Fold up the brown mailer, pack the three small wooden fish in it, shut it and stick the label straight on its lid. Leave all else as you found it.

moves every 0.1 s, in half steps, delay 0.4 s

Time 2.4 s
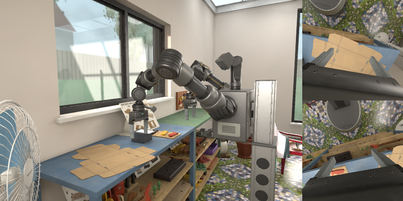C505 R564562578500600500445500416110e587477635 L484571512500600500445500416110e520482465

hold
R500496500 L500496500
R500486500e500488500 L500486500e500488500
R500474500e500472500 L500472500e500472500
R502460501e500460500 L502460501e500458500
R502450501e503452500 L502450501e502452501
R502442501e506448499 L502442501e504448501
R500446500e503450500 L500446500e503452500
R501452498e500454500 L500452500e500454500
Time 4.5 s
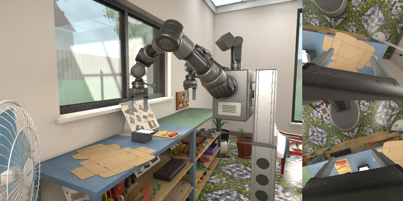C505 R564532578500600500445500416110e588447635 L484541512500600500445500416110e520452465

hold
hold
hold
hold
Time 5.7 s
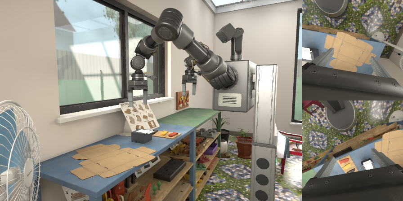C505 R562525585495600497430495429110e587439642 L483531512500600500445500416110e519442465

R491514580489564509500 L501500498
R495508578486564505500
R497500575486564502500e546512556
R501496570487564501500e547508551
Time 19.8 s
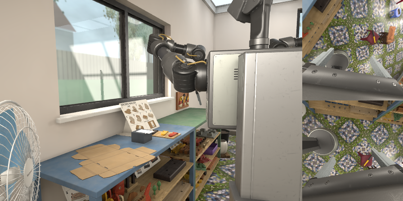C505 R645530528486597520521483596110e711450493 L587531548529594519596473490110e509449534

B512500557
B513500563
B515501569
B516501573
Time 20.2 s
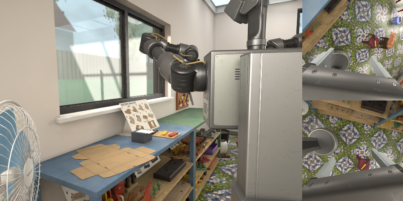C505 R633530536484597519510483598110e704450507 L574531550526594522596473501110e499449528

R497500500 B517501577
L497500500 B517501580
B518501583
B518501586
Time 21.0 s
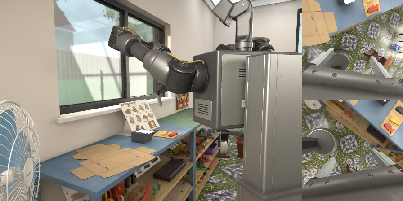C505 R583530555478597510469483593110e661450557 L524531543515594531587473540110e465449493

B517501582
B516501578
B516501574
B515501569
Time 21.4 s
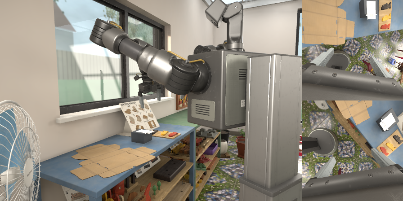C505 R551530556476597504447483583110e626450577 L497531530507594534574473561110e452449466

B514501564
B513501557
B511501550
B509501542
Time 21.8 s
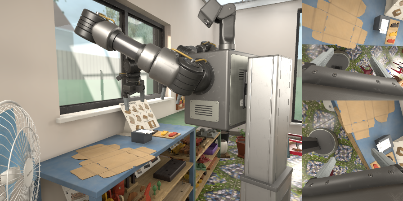C505 R524530550476597499430483569110e592450588 L477531512499594535559473576110e447449440

R504498501 L503498502 B507501535
B506500526
B504500518
R502500504 L503500502 B502500509
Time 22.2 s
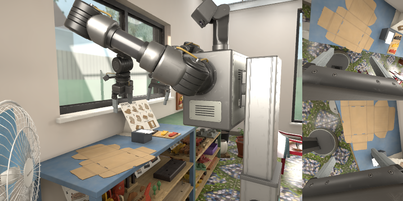C505 R507530543476597496420483558110e564450590 L465531499494594534547473584110e447449420

hold
hold
R503500500
hold
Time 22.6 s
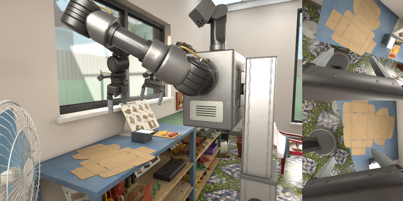C505 R497530537477597494415483551110e551450590 L460531490491594534540473588110e449449411

hold
hold
hold
hold
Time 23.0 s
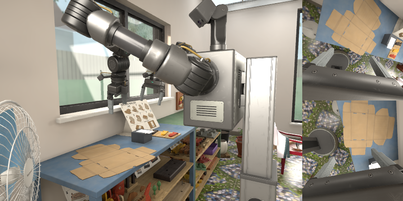C505 R498530538476597493415483550110e551450590 L460531490491594533540473588110e449449410

R482538524503504500460 L491552496494508498500
R463576550506508499460 L481606491487516498500
R449602567507512498460 L474644488481522496500e463584540
R445602569507512498460 L470642493482522497500e469582539
R450602568508512499463 L474640491484522495500e475586541
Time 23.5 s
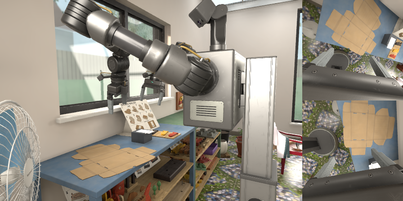C505 R498530538476597493415483551110e551450590 L460531490491594533540473588110e449449410

R456600567508512499500 L479638487484522495500e480588545
R454598566508512499500 L481638486482522497500
R452598566508510499500 L477638488484522498500
R450602568508510499500 L475640490484522498500
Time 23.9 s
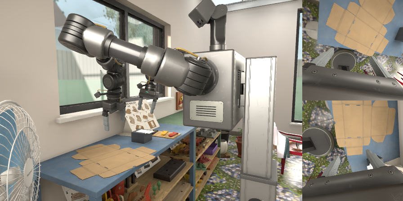C505 R489547548478597499419482555073e545462592 L456555488497597524550481584110e443463417

R450602568508512499500 L475630490485520497500
R452600566508512499500 L486584492490514497500
R452598566510512500500e463566473 L495534496
R453598565510512500500
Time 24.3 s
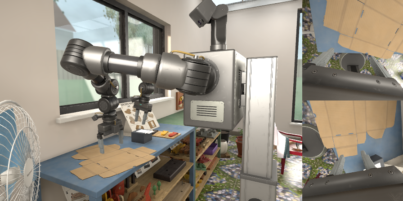C505 R480566561479598505423480560050e538476592 L452582486503599513562489577110e439481426

R455592561509510501500
R469562542504506501500
R486526519
hold
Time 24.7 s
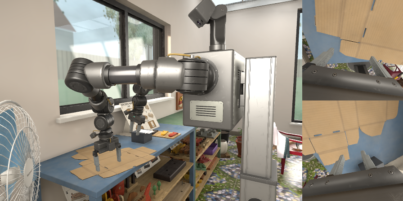C505 R470586574482598512427478565050e532490589 L448600485506600505570493572110e439493432

R503498500502500501500
hold
hold
R497502500
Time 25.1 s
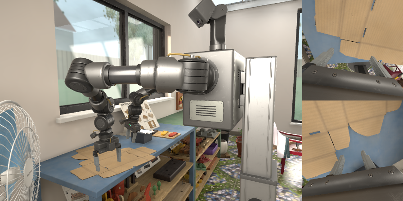C505 R464599583483597516430476567050e527499583 L448600485505600505569493572110e439493432

R496502499
hold
hold
hold
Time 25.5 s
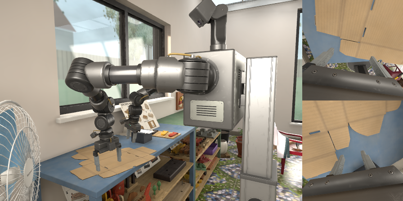C505 R464599583482597517430476567050e527499583 L449600484505600505569493572110e439493432

R492526507 L492528507
R488552513 L488552513
R490556510 L489556512499498502500e508536523
R494536505 L495536506e505520516
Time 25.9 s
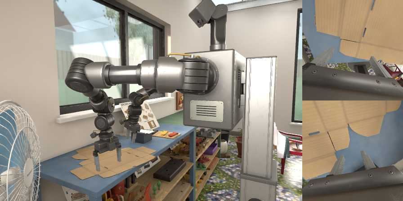C505 R463599583482597517430476567050e527500583 L449600484505600505569493572110e439493432

R498516499 L503518502
R496506495 L508508503
R485504494500494500500 L515504503501496498500
R470504493500488500500 L522504507501490498500e500516497
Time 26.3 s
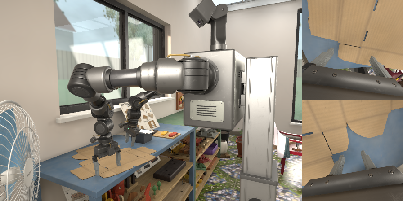C505 R462605584483597517430476567050e525506580 L447606486505600505569493572110e440499435

R458504494499484502500 L529504504501482498500e498524486
R451504499500482503500 L529504501501480498500e498524486
R453504500500480503500 L530502500502478497500
R457504501500480500500 L533502499502478497500
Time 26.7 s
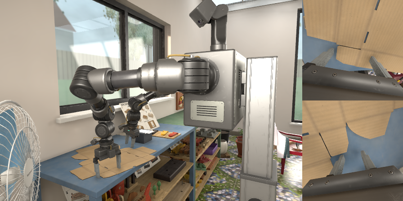C505 R461608584483597517429476566051e524507579 L448609487504600504569494573110e441500437

R461504499500482500500 L530504502501480498500
R468504499502484501500 L523502502501482498500
R480500503500490503500 L513498499
R500490507 L498490496
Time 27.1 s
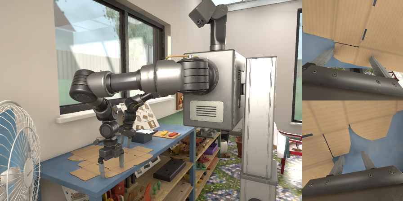C505 R453608584481597514422476557050e520509572 L453609487503600505560494580110e441504436

R528462503496500495500e517466542 L471470506502498501500
R545438496494500488500 L442452525504498505500
R536448494494500491500 L417456543505500506500
L399476550506500509500
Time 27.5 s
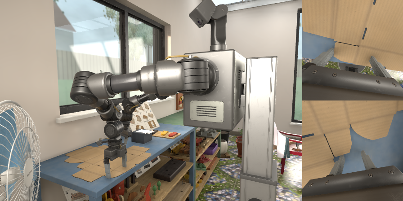C505 R447608583480597512416476548050e516512565 L457609487503600506550494586110e441505436

R504498498 L387488556506500509500
L384492557506500509500
L386490558506500509500e518502553
R502498501 L395488552506500512500e521502553
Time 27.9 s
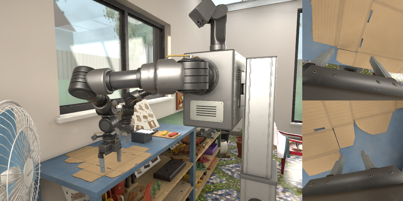C505 R453600583484598509415482549050e519504573 L448602491500600508550493586110e440500435

L432490535
L469496515
hold
hold
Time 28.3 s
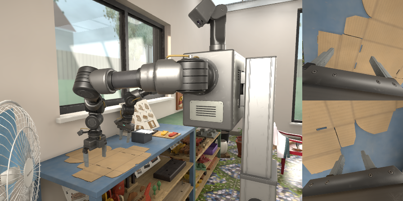C505 R453600583485598509415482549050e520504573 L425601502495599511550493586110e443500443

hold
hold
hold
R502498501
